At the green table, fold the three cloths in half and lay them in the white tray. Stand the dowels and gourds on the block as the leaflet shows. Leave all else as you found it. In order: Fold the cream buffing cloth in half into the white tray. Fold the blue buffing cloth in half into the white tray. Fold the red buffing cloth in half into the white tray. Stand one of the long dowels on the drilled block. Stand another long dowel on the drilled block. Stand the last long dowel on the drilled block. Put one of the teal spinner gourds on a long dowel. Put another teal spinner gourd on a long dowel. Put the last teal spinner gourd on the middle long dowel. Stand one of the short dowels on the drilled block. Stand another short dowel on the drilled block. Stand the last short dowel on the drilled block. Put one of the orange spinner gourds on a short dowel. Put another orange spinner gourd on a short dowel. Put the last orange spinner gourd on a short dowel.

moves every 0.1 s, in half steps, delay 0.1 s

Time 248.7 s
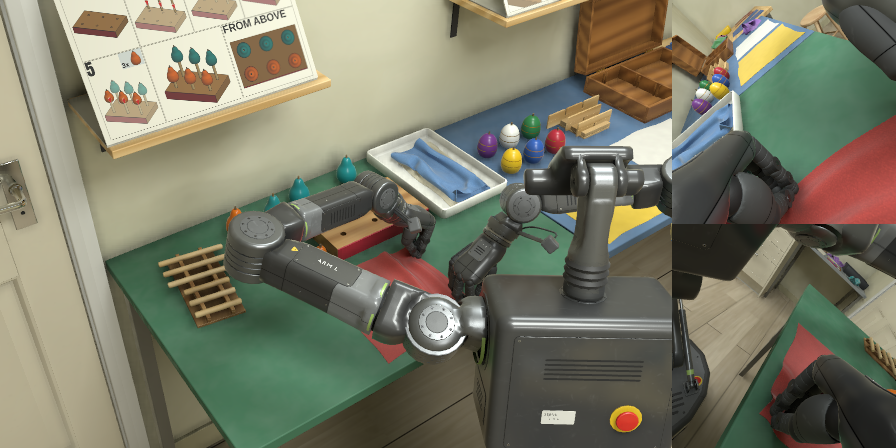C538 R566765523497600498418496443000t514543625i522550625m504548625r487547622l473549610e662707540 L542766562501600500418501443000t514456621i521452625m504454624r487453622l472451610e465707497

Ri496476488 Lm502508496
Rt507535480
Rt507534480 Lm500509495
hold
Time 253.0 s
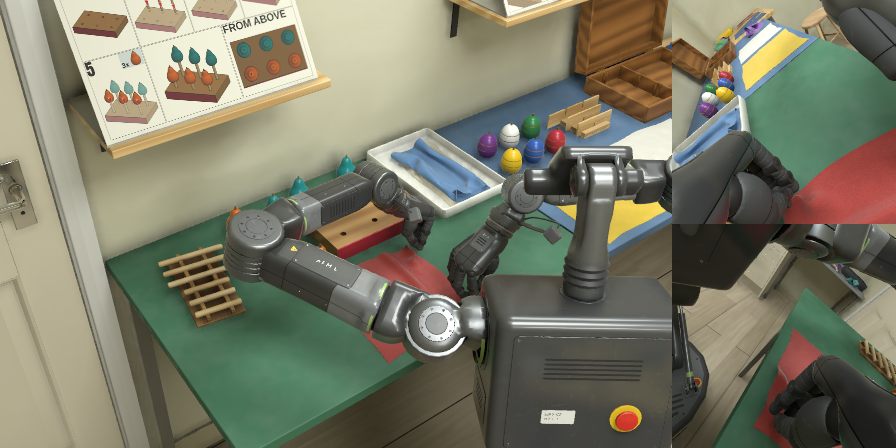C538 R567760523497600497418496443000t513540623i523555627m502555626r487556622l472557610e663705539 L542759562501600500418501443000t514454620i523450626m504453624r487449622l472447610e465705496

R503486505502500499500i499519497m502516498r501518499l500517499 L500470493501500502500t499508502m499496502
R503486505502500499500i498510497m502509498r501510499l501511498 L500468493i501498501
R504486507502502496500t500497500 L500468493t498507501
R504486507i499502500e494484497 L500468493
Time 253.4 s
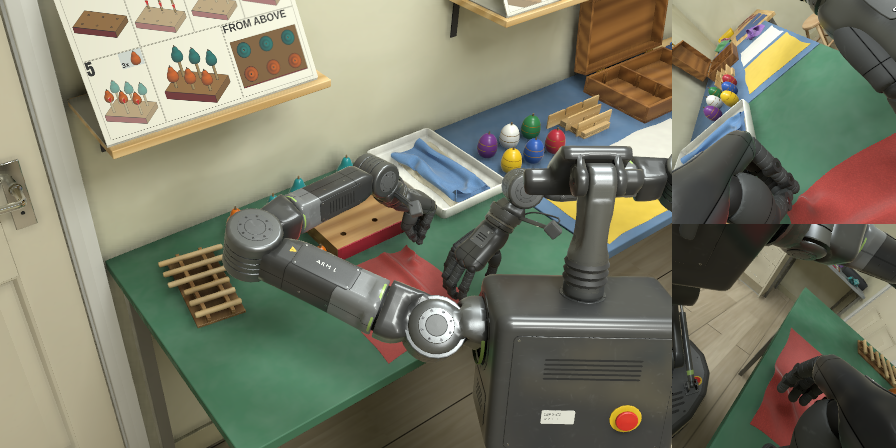C538 R567757524498600499418497443058t514509623i523583626m503581626r487583622l471583610e663704539 L542754561501600500418501443000t513457620i523452625m503451625r487449622l472447610e465704495

R503488505i499500500m500501500 L500470493t501494498i500502499m500502499
R503488505502500499500t501501501i499499500 L500470493t503479491i498511495m501506496
R502488508 L500470493t506468484i497517491m501510494
R502488508 L500470493t505475488i498511494m501508496
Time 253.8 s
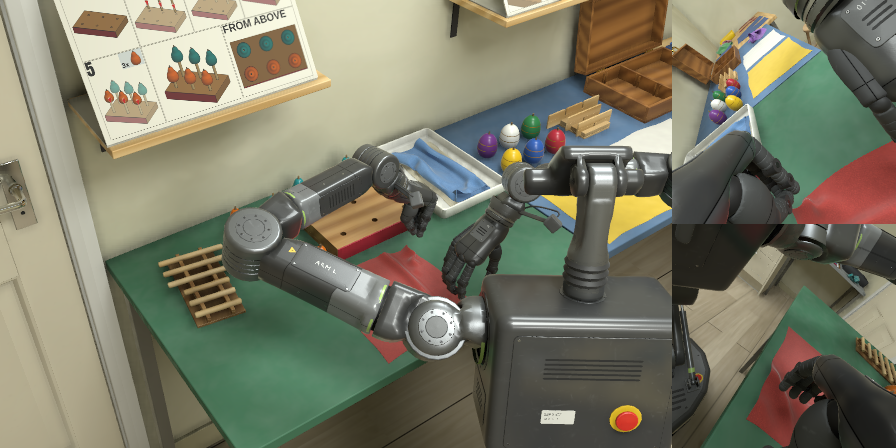C538 R567755526499600500418499443061t514509624i521585626m504585625r488585622l472587609e663701539 L542748560501600500418501443000t512458620i523454624m503451625r487449622l472447610e465702493

R502488508 L500470493t504486493i499504497m502506497
R502488508 L500468493t504495498i503501500m502505498
R502490508 L500472493t504503501i505496503m503503499
R501492506 L500480496t501509503i502493503m502502499
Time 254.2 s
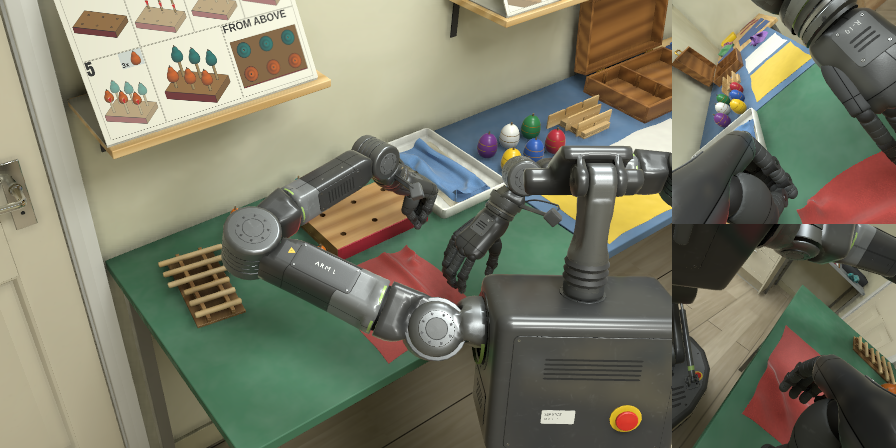C538 R567753528499600500418500443060t515509625i521585626m504585625r488585622l472587609e663701539 L541742559501600501418501443000t512452618i521456623m502448626r487449622l472447610e465701492

L501488497t500509502i501494502
R500498500 Li501495502
hold
Lt501495498i500502499m500503498
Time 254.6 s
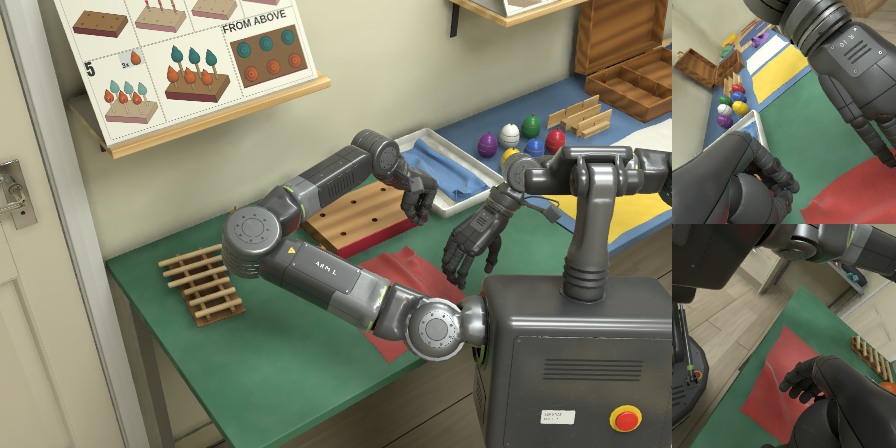C538 R567752529499600500418499443060t515509625i521585626m504585625r488585622l472587609e663701539 L541740558501600500418501443000t512460620i523451625m504450625r487449622l472447610e465700492

Lt503480492i498512495m501506497
Lt503476489i498514493m501507496r500499500
L502504499t501492496i498502498m500497499r500492501l499493501
L500510500t499517503i499481504m499484501r500483501l499483501
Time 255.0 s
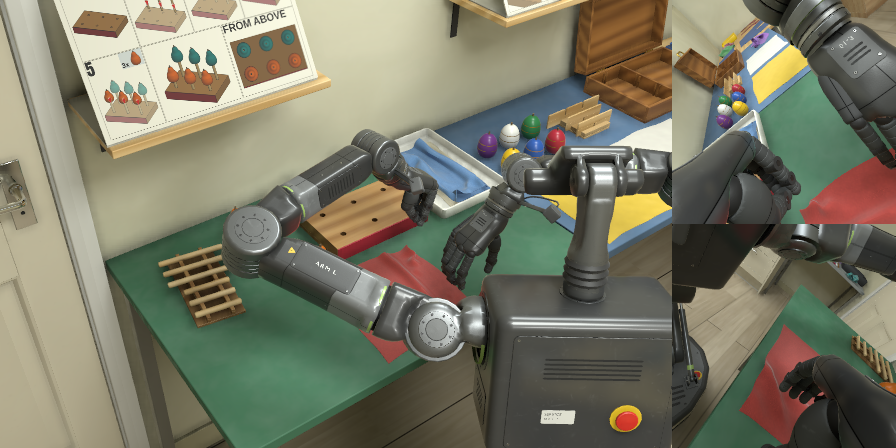C538 R567752529499600500418500443060t515509625i521585626m504585625r488585622l472587609e663701539 L541740558501600500418501443000t513454619i525456623m504450625r487449622l472447610e465700492

L498516501t499532504i499465505m500475500r500480500l499478500
L499520503t499530504i500470503m500478501r501485499l501482499
L499522503t500520502i499483500m501486500r501491499l502489499
L499522503i498494498r500493499l502494499
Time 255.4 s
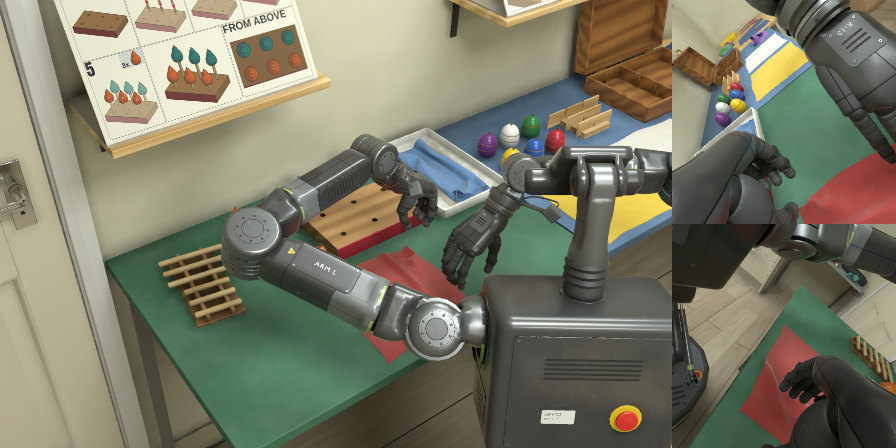C538 R567752529499600500418500443060t515509625i521585626m504585625r488585622l472587609e663701539 L541743559501600500418501443035t512478622i524427628m503428625r487429622l471426610e464701492

L499520503502500499500t501503501i498498499
L499522503t501500501i499499499
L499522503e497514502
L499520503t501499501e498514504
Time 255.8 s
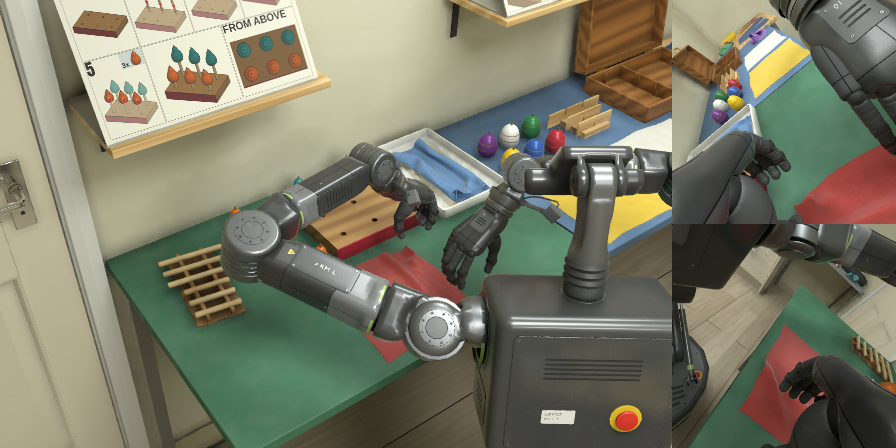C538 R567752529499600500418500443060t515509625i521585626m504585625r488585622l472587609e663701539 L540748560501600501418501443048t513485623i522422626m504423625r487423621l473420609e464703492

L501516502502500499500
L500510500t502499501i499501500
hold
hold
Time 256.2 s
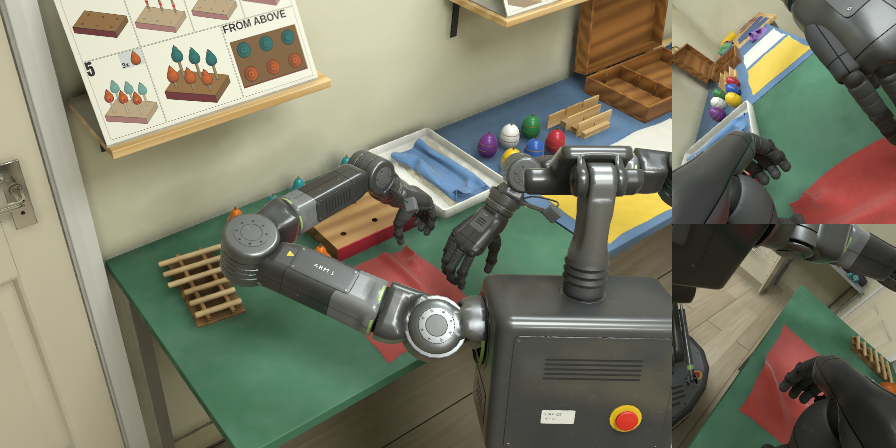C538 R567752529499600500418500443060t515509625i521585626m504585625r488585622l472587609e663701539 L540752560502600501418502443047t514484624i522422626m504422625r487423621l473420609e464705493

hold
L500504500
L499512503
L499522505
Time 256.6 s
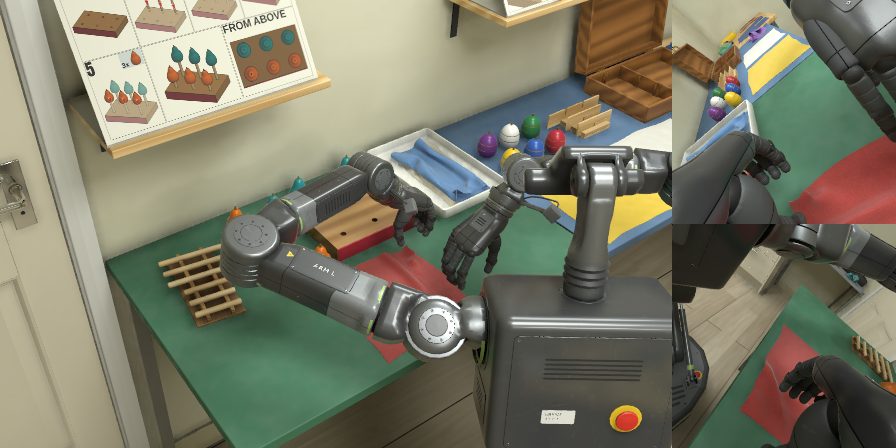C538 R567752529499600500418500443060t515509625i521585626m504585625r488585622l472587609e663701539 L540753561502600502418502443046t515484624i521423626m504422625r487423621l473420609e463705493

L499528505
L498530504
L499530503500498500500
L500530500
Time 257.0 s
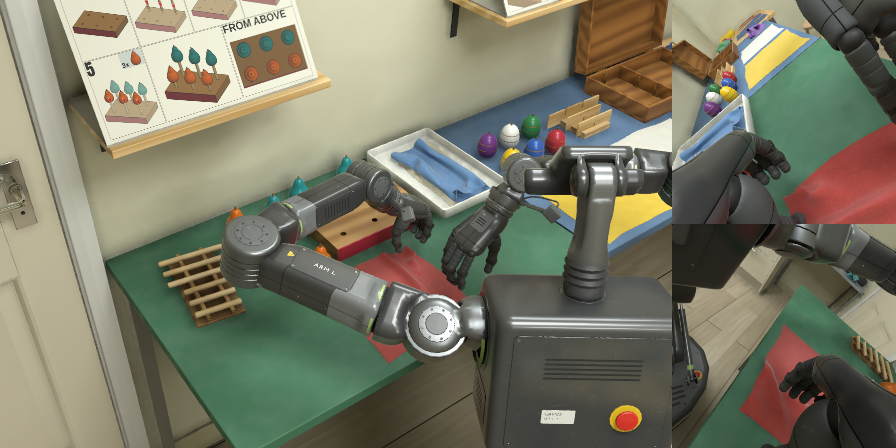C538 R567752529499600500418500443060t515509625i521585626m504585625r488585622l472587609e663701539 L539759562502600501418502443046t515484624i521423626m504422625r487423621l473420609e464706493

L502530499
L502524499
L501516497
L501506497
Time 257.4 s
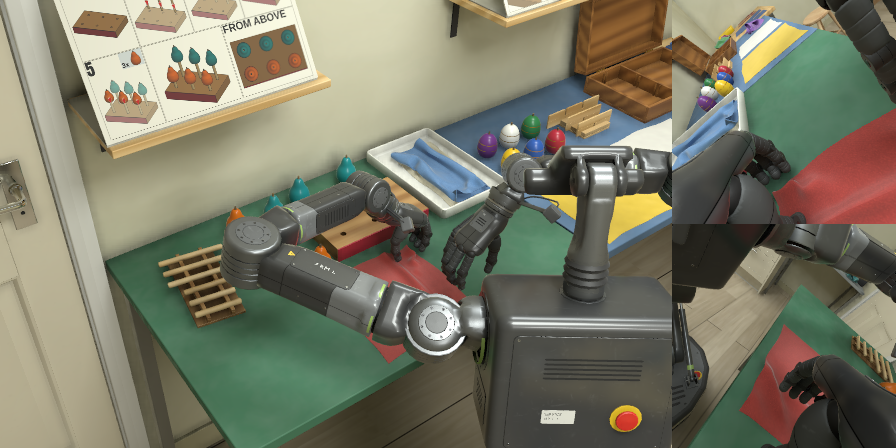C538 R567752529499600500418500443060t515509625i521585626m504585625r488585622l472587609e663701539 L539765562502600501418502443046t515484624i521423626m504422625r487423621l473420609e464708494

hold
R502498499
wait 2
Lt500495500i500506500m500506500r500505500l500505500
Lt500489500i500512500m500512500r500511500l500511500
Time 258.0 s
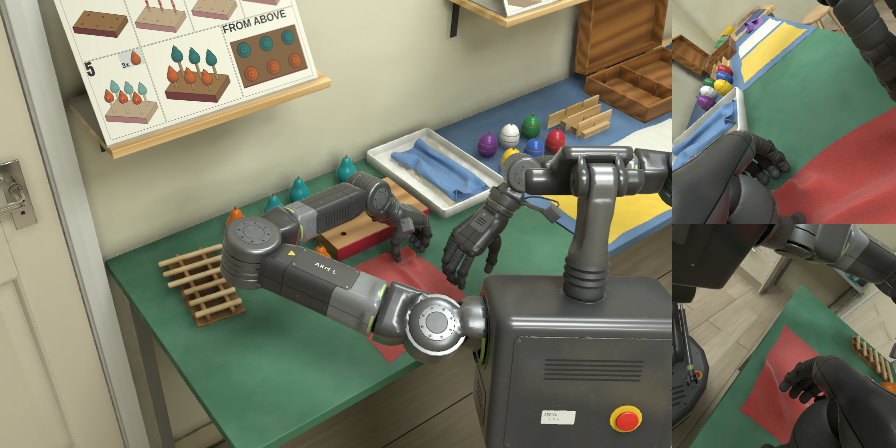C538 R567752529499600500418500443060t515509625i521585626m504585625r488585622l472587609e663701539 L539765562501600501418502443046t515483624i521423626m504423625r487423621l473420609e464708494

Lt500495500i500503500m500501500r500506500l500506500
L503504498501500497500t501481496i500508498m500503498r500505500l500505500
Lt500500499i500503500m500504500r500502500
Lt501485497i500509498m500506499r500507500l500507500
